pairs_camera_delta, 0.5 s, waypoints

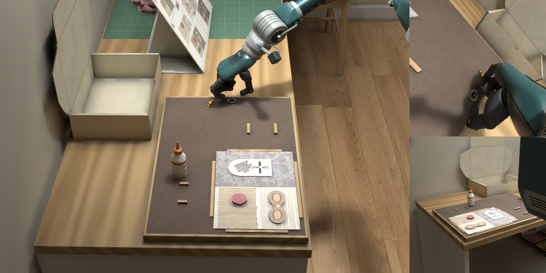R 76 -107 1732, 2 77 64, -97 16 -16, 26, tips 16 18 107, 16 75 108, 6 44 74, -10 40 66, -21 39 59. Base. Camera 1833, -3 -77 -63

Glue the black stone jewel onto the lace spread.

position x=-1 y=+5 z=+3 rotation rx=+0.5 ry=+1.5 rz=+1.0 grip=-4 thumb thumb_x=+0 thumb_y=+1 thumb_z=+0 index index_x=+0 index_y=-2 index_z=+0 middle middle_x=+0 middle_y=-1 middle_z=+0 ring ring_x=-1 ring_y=+0 ring_z=+0 little little_x=+1 little_y=+0 little_z=+0 | base forward=+0 left=+0 turn_left=+0.0
